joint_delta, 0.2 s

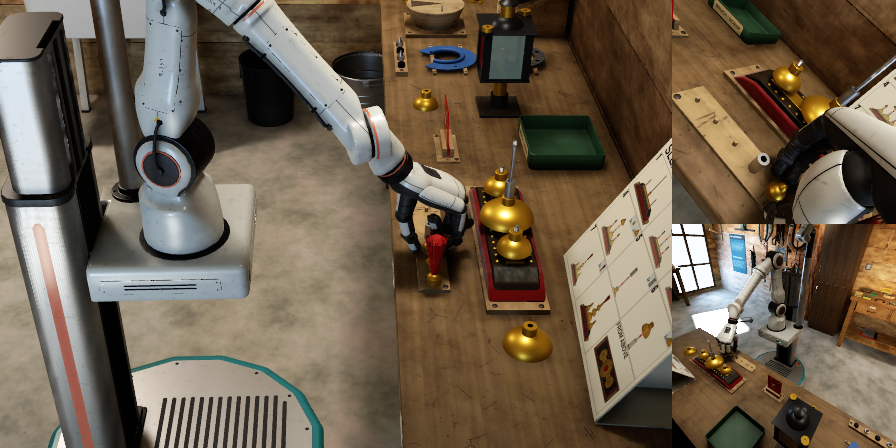R joints 16 0 136 54 24 -91, 521 -44 32, 0 0 -100, 97 26 0, 32, tips 22 40 176, 34 93 178, 8 93 178, -14 57 94, -30 56 85. Torso joints 440. Base. Camera 325 -1452 1040, 1 82 -57, 100 -2 -1

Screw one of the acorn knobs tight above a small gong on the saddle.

R500502502512498489493t500504500i500496500m500496500r500500500l500500500 B500500500
